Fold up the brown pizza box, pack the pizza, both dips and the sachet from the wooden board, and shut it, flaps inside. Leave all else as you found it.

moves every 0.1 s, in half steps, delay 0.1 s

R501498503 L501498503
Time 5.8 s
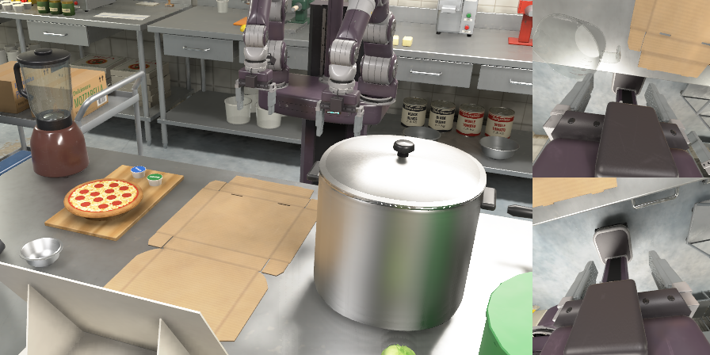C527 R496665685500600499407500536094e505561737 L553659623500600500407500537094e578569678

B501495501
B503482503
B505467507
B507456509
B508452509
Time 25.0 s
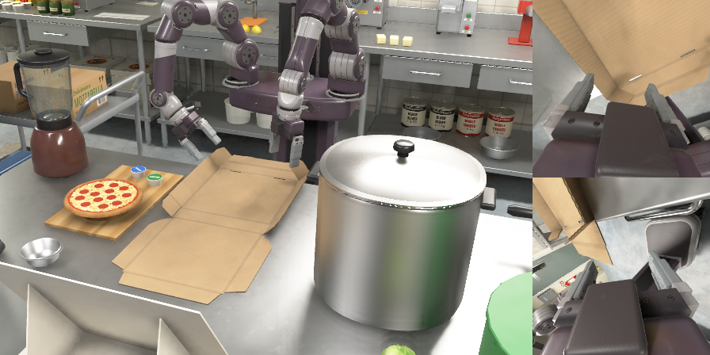C527 R457704694566571476435570528094e433598720 L515684638493600501454496589093e543578679

R504530505495492502500 L432526466494518499500
R507534499 L421534460497506501500
R510536499 L415542459
R512536500 L418548463
R513540501 L431562473
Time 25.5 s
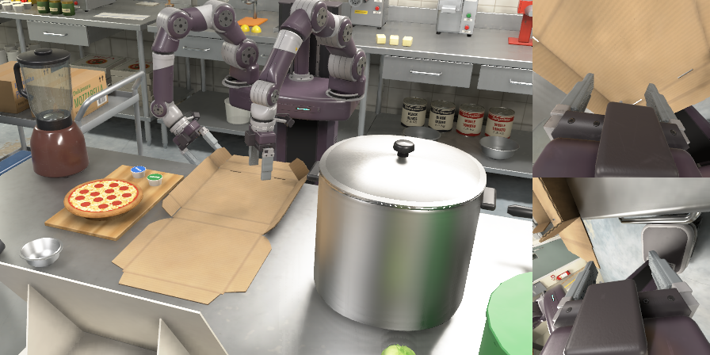C527 R458713695567570477433571523094e431605718 L497691630494600498465500594093e532590673

R514544499 L445570483
R510528499 L470548492
R504508500 L490518497
hold
hold
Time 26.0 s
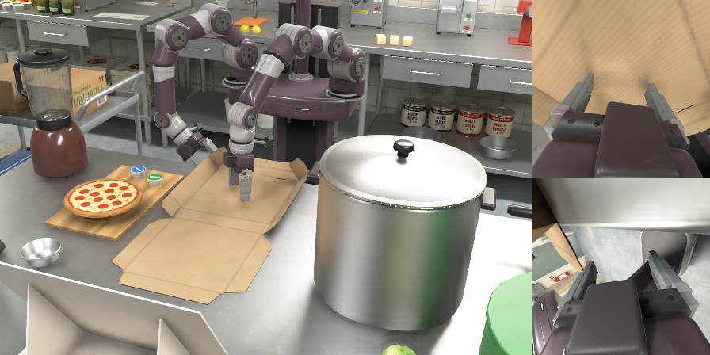C527 R460721694567571477433571523094e430612715 L484704625494600498465500594093e524605668

hold
L502498501
hold
L503496502
hold
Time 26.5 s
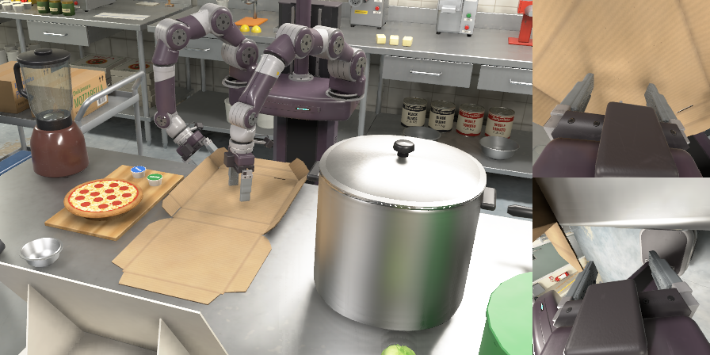C527 R460721694567571477433571523094e430612716 L484704625494600497465500594093e524605669

hold
hold
R519500495 L503508499
R536502488 L502518501
R545502486 L503522502
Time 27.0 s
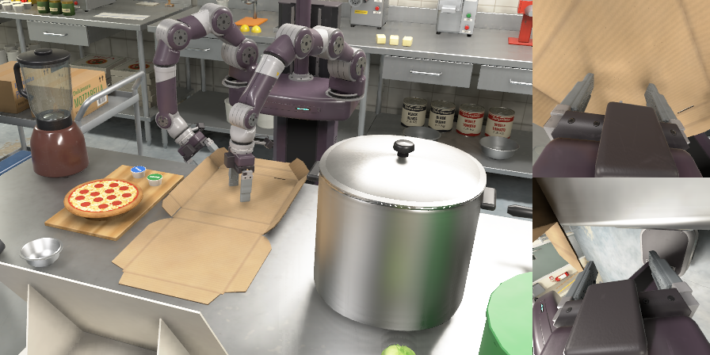C527 R463721694567571477433571523094e431612715 L485705625494600497465500593093e524605668

R541494488 L503520502
R524462490494500506500
R508430491490498510500 L502516501
R496416479483494518500 L501516503
R489418466480492523500
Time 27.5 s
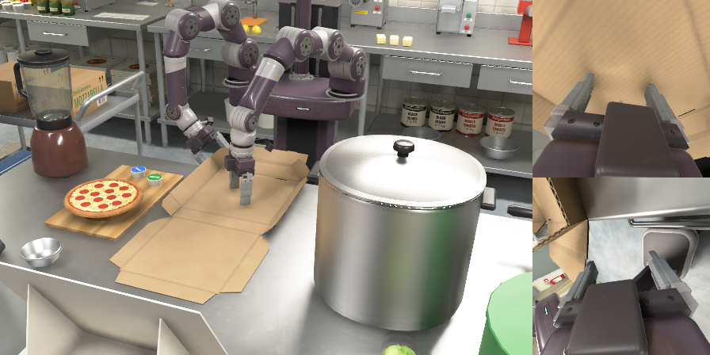C527 R468712691562574474429567519093e439604713 L485707625494600498465500594093e524607668

R486426451478490527500
R484436438482488529500
R481452432491492529500
R478466428500498530500
R479480435508502530500
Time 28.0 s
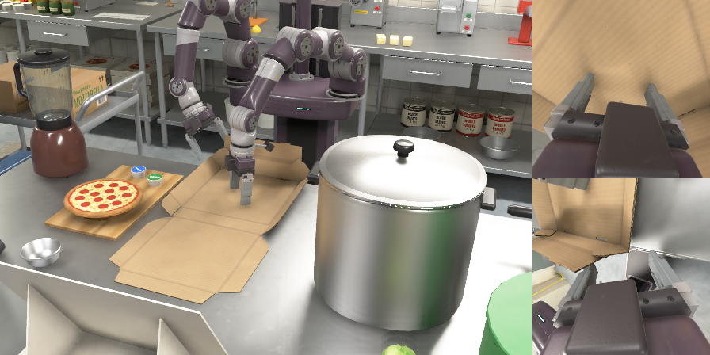C527 R463696675541585468411545505094e455584717 L485707625494600498466500594093e523607668

R479492443516506529500
R478506444517508530500
R481512453516508529500
R496506500509498517500
R514498553499482502500
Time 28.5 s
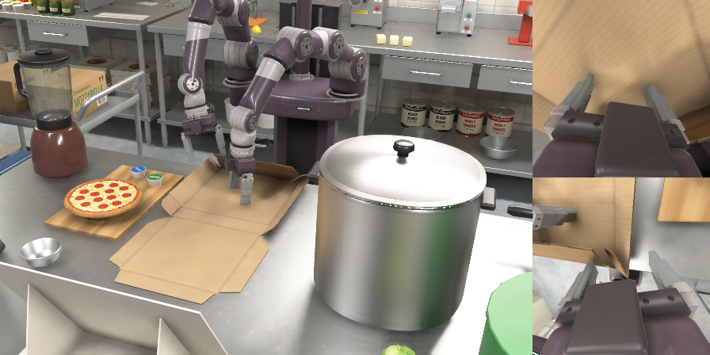C527 R459696664520596479403523513094e460582709 L485707625494600498465500594093e523607668

R518508579496466495500
R512516573495454497500
R501518551494446503500e487506511
R493516533493442508500
R491512520496442511500
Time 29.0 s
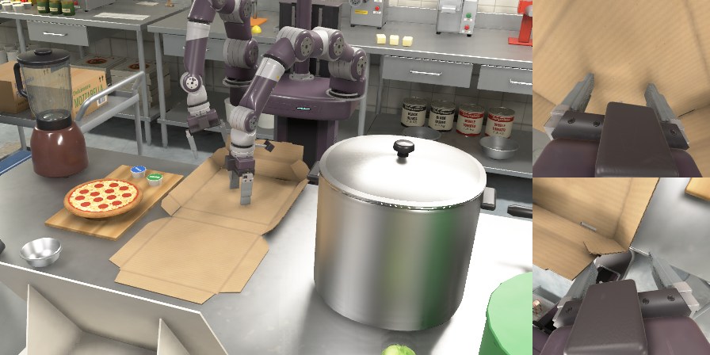C527 R461699680527595483406522475094e459581715 L485707625494600498465500594093e523607668

R489510515496444511500
R485508510494444510500
R483508506493444512500
R480508498490444510500
R480510491488444505500
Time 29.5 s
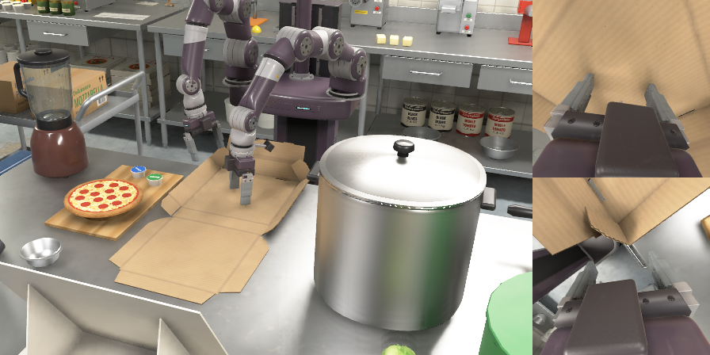C527 R458702683524597491430510429094e458583714 L485707625494600498465500594093e523607668

R477510487486444504500
R478508486486450504500
R487504490492470502500
R496500495497490501500
hold
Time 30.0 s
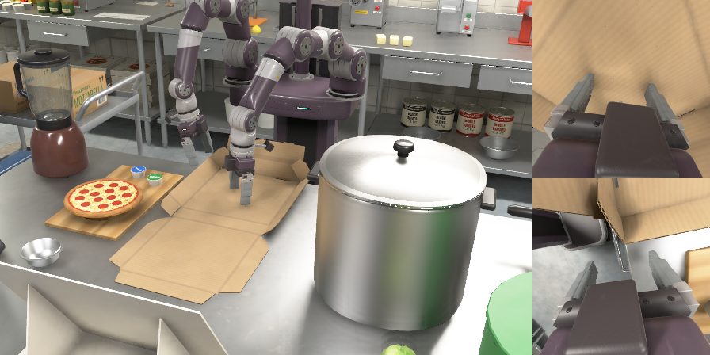C527 R453704680525597492464501407094e455587713 L485707625494600498465500594093e523607668

R502500501500500500500
hold
hold
R500498500 L506474501
L518434501
L541414509
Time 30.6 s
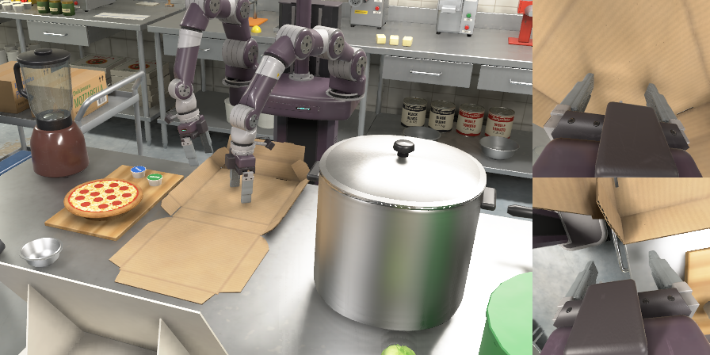C527 R453704680525597492464501407094e455587713 L486703625494600498465500594093e524605668

L563422522
L580434529
L589444529
L591454530502510501500
L592462533502522505500
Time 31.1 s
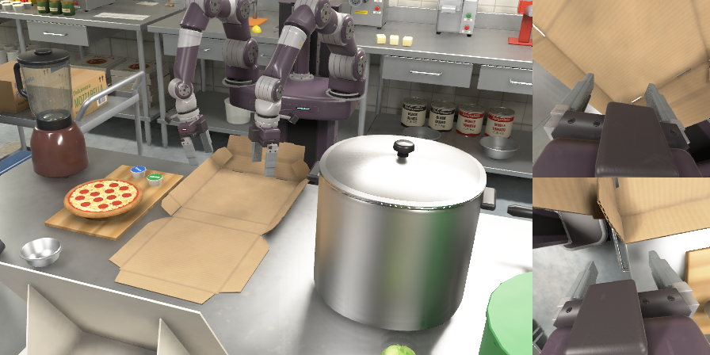C527 R453704680525597492464501407094e455587713 L504686631493600497465500594093e536585675

L594474537501536510500
L595482539502550513500
L595488539501558514500
L592492540501558514500
L588504540502550513500
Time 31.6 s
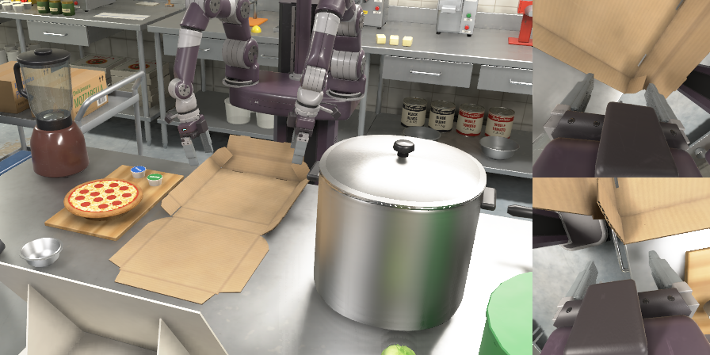C527 R453704680525597492464501407094e455587713 L530680641479598504511499599093e557572682

L581522539501540510500
L567550531502524505500
L550574526
L530592517
L513594510
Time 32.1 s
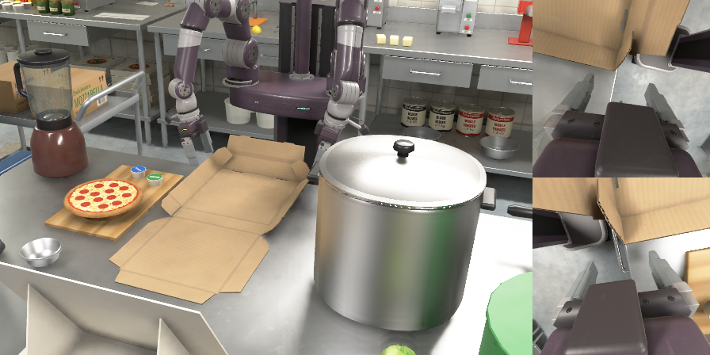C527 R453704680525597492464501407094e455587713 L545693647475596509530499595093e564576678

L506562506
L503520504
hold
hold
hold
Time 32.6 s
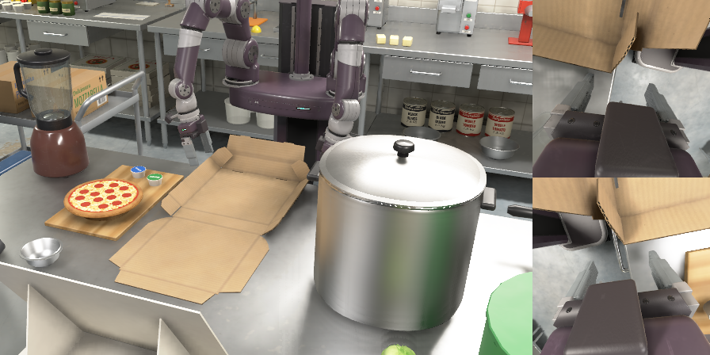C527 R453704680525597492464501407094e455587713 L546703648476597509530499596093e564585671

hold
L500500500
L499500502
L499500502
hold
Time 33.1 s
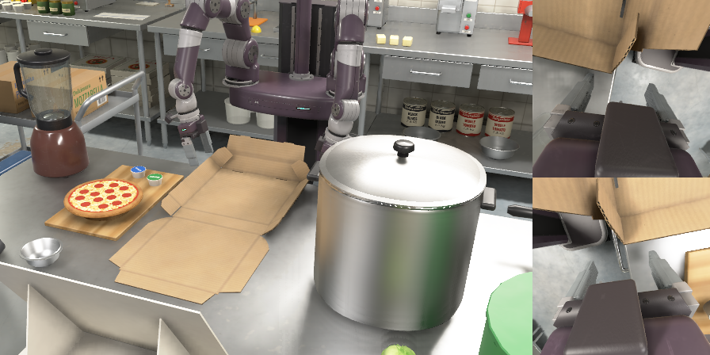C527 R453704680525597492464501407094e455587713 L546704648476597509530499596093e564585671

hold
R512500507498502499500 L497498505499502502500
R525498512498504499500 L495498509501504503500
R530496512497504498500 L491496511498504503500
R529494505494504499500 L487494511497502505500
R529492498491504500500 L479492513494500506500e493492512
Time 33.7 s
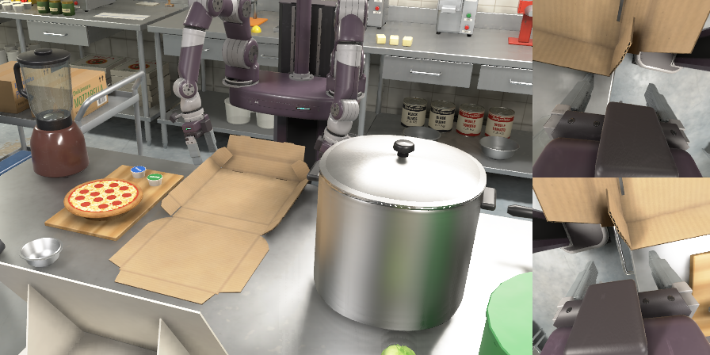C527 R457703681525596490462500407094e457586714 L544703649474596509531500595093e563585672

R529488493488504500500 L474490513492498507500e491490516
R530490492487504502500 L472490514487496507500
R531492490486504504500 L470492513485496506500
R531494490486504504500 L472494514488496505500
R528498491489502503500 L474498513491498504500
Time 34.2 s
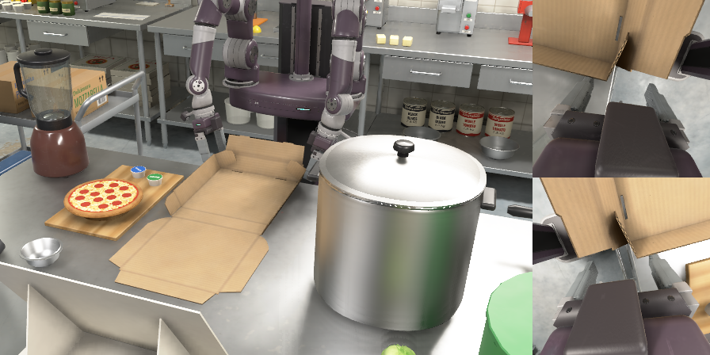C527 R465701679522595477458488410094e466585721 L537701652469595498528512595094e561583680

R519498495493500501500 L483500509494500503500
hold
hold
hold
R513496498503518495500e505492491 L495498504502500501500
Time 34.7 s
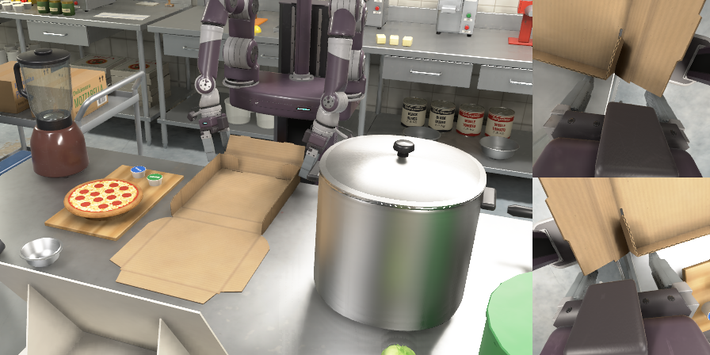C527 R468701678520594473456484411094e468585723 L534701653467594493526516595094e560583683

R522494494507538492500 L493498505501496503500e499504511
R525492493511544492500 L490498506501492503500e499506518
R525492493516544493500 L491496509503488502500
R522490494520542493500 L489494508506482501500
R518492492524540495500 L487496507509476500500
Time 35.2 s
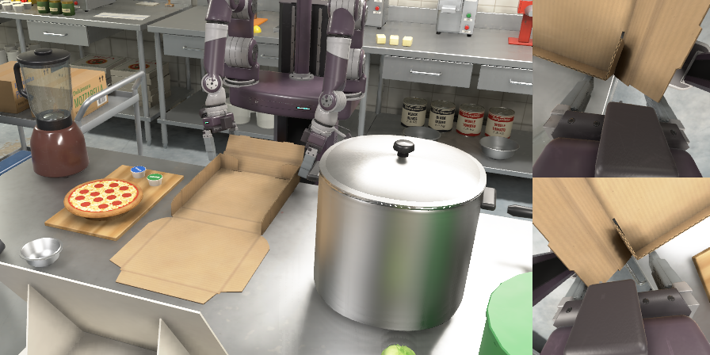C527 R473700677516596476427495432094e471580716 L533701654467594492517514597094e559583685

R515494490521536500500 L485494506511470497500
R515496490517530503500 L483492506516464493500
R514496492514528503500 L480492507518460492500
R511496492512526502500 L478492506518460489500
R508492493511522488500 L479492504514464487500
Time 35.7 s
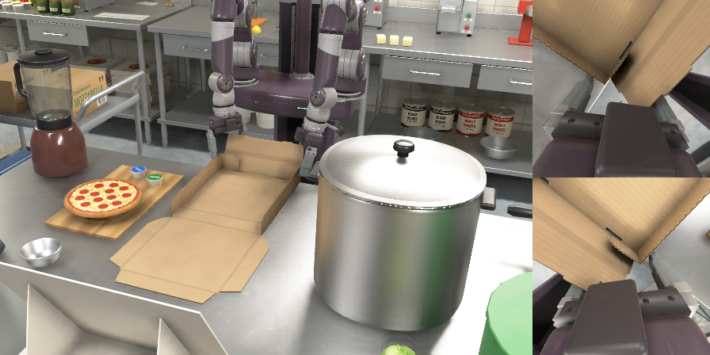C527 R476698675508599487410502456094e474576704 L529699655475597494488503599094e554579682

R507486492511518472500 L480494503510466487500
R504482493509514459500 L481494501507466488500
R502480492508514454500 L479494500505466491500
R500482491505518455500 L478496494504460497500
R500482491504520456500 L477496492503456504500
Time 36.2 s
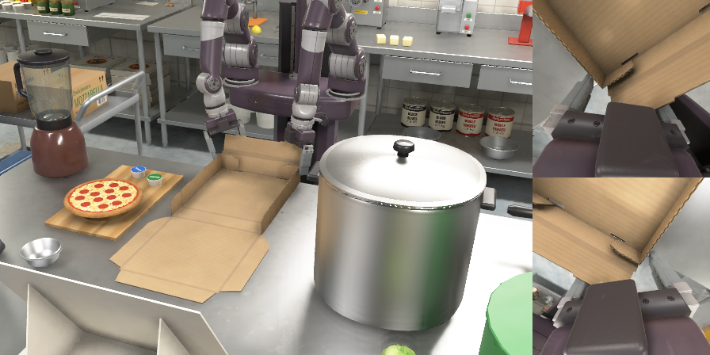C527 R477695673530595494407528474094e466577703 L525698655488599496455498589094e544576677

R501484489503522458500 L478494490501454507500
R501484489503524463500 L480494491501456507500
R504490489502528476500 L487496495502472505500
R505496487501534489500
R507500488501536498500 L498496499
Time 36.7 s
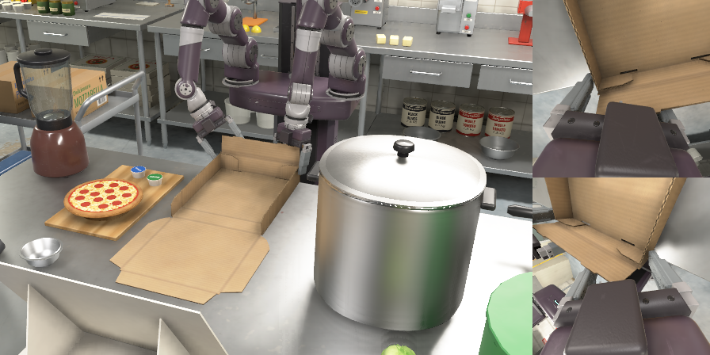C527 R476692669556581485418557498094e455581703 L520698653487599493425495565094e541576678

R509500489503536504500
R507502488504534509500
R507506488508532511500
R504508489513530514500
R504510489518530517500
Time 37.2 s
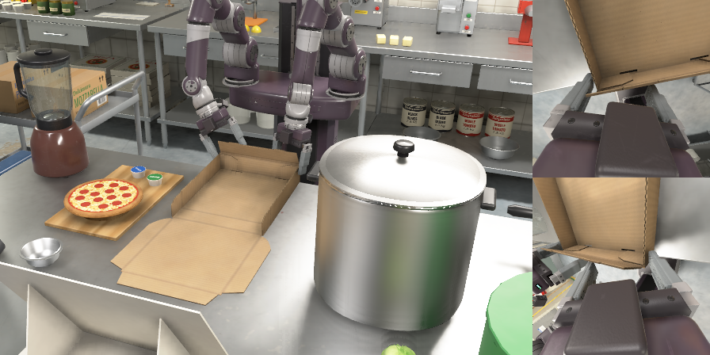C527 R477693666543586472417550526094e461578704 L521698653487599493425495565094e541576678

R502508488520528518500
R498508492521524516500
R495508493521524516500
R495508493522524517500
R497510494523520520500
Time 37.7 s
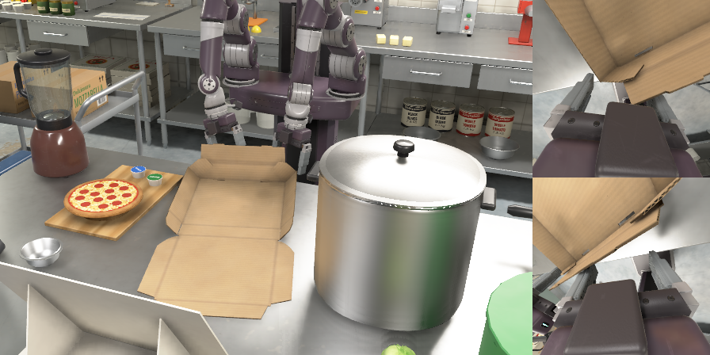C527 R477695663525595480420532550094e468577702 L520698653486599494425494566093e541576678

R498512495524514523500
R497514496524508527500
R498514499523504529500
R499514502521496528500
R498512503519488524500
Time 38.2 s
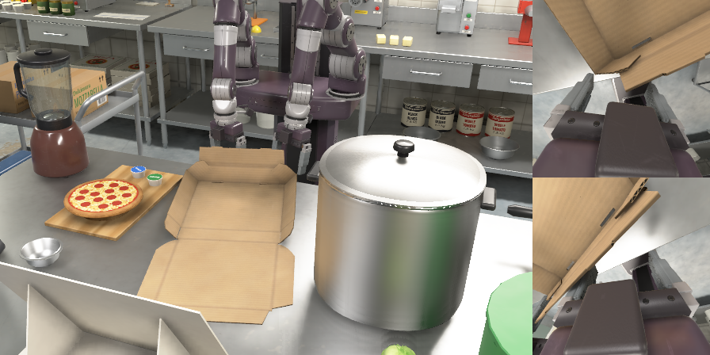C527 R476699662503600499422503563094e477581696 L520698653486599494425494566093e542576678

R501510507519480520500
R504508509519474515500
R505510512522472510500
R504506509522472506500
R503504511525476500500
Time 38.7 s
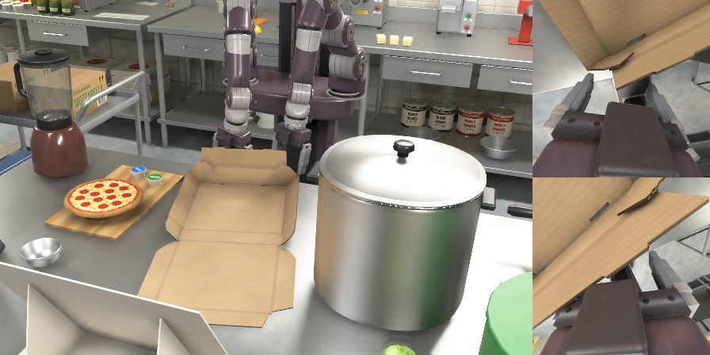C527 R477701663484597516412479543094e484587691 L520698653486599494425494566093e541576678

R504506514530480496500
R503508511524488495500
hold
hold
hold
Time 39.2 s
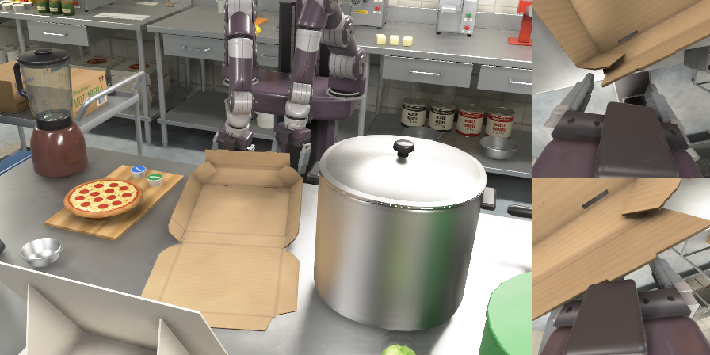C527 R477701664484595526408476530094e484590689 L520698653486599494425494566093e541576678

hold
hold
R501500507503498502500 L500492500
R500490509500498504500 L500482500
R501478510496498507500 L499476502
R505470512492500507500 L500470504
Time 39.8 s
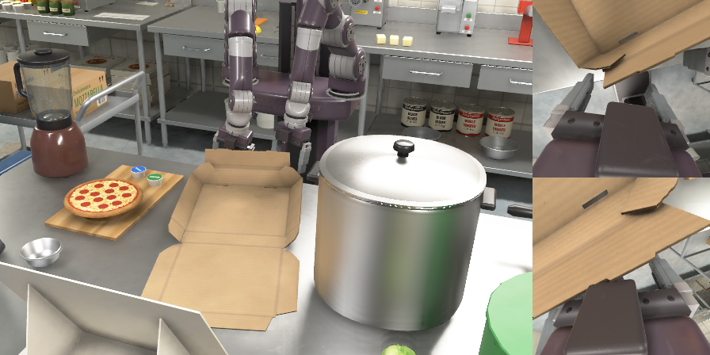C527 R477700664483596524408476530094e485588690 L520696653486599494425494566093e542575679

R506458515484500507500 L500458504
R505446519479500509460 L499448502500498500460
R504428514476500510460 L499432502500498500460
R500418500476500510460 L499424497500498500460
R491430475482496504460 L494438483500492500460
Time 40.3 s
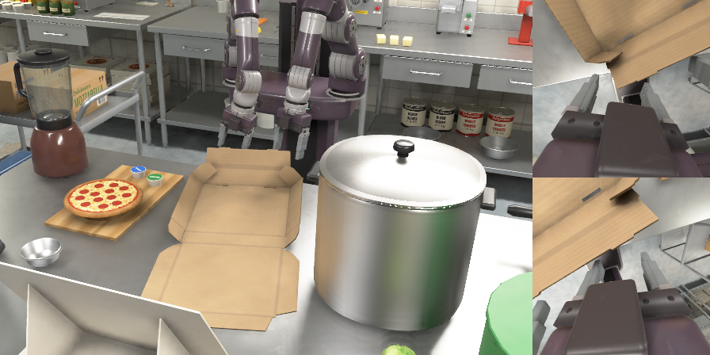C527 R478685667475597506410475535043e488572706 L520682653486599493424494565052e549566690

R484452450489490496460 L488460461501482498460
R479478426494486490486 L480484441502472497477
R477492414496484486500 L476498432502466497500
R477498409496484486500 L477504430500464496500
R476498411494482485500 L478502433500464496500
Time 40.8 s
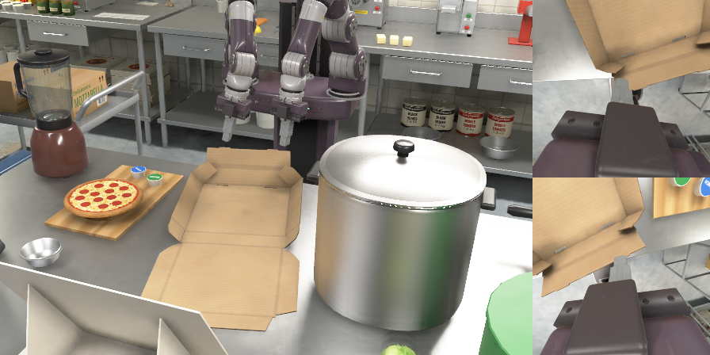C527 R474676652480598496406482528000e483572705 L517675642490599492413495550000e548568687

R477496414494482485500 L477502434497464496500
R476496411494482485500 L476502432497464496500
R477498409494482485500 L477502430499464497500
R479500415494484485500 L479504435499466497500
R487500449496490491500 L488502461498478499500
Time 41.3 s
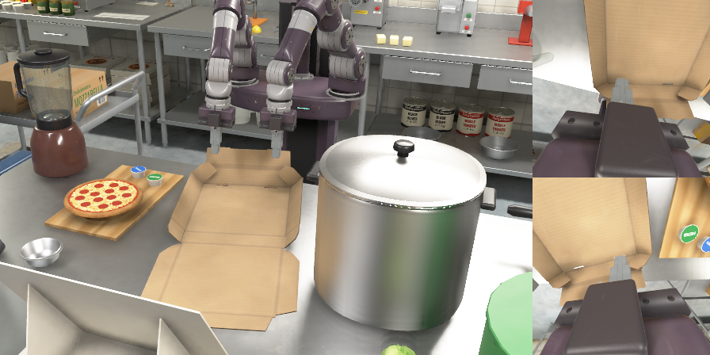C527 R468676628495599491401496513000e476584693 L511675623497600491402499518000e541577676

R495498484
hold
hold
hold
hold
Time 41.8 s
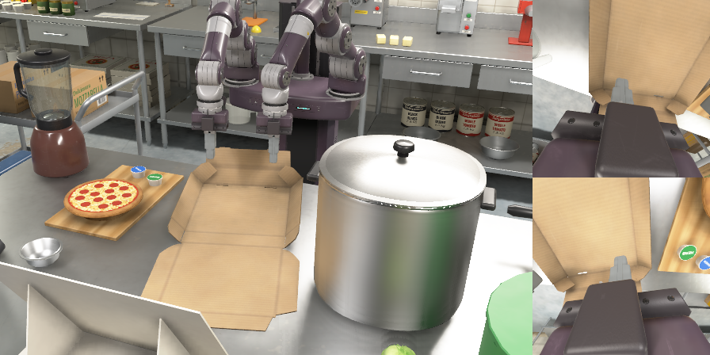C527 R467675621499599489400500508000e474589690 L509675618499599490400500508000e540581673

R500502500 L498500499
hold
hold
hold
R504546497e499534486 L502546497e493534484
